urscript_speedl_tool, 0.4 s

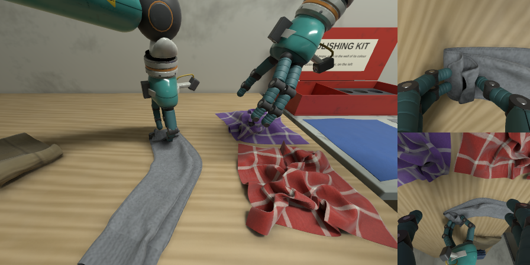R 110 107 286, -48 88 -1, 0 -1 -100, 125, tips 0 -72 146, 12 71 146, -12 71 147. L -85 198 317, -9 98 16, 45 18 -88, 35, tips 0 26 146, 12 -25 147, -12 -25 146. Base. Head 0 33. Camera 1055, 0 54 84, 100 0 0

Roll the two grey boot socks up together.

speedl(in_tool([0.000, 0.000, 0.000, 0.00, 0.00, 0.00]), a=5) # right
rq_move(2) # right
set_thumb([0.000, 0.000, 0.000]) # right
set_index([0.000, 0.000, 0.000]) # right
set_middle([0.000, 0.000, 0.000]) # right
speedl(in_tool([0.001, -0.003, -0.001, -0.06, 0.00, 0.00]), a=5) # left
rq_move(153) # left
set_thumb([0.000, 0.022, 0.001]) # left
set_index([0.000, -0.023, 0.000]) # left
set_middle([0.000, -0.022, 0.000]) # left
set_base([0.000, 0.000, 0.000])
set_head([0.00, 0.00])
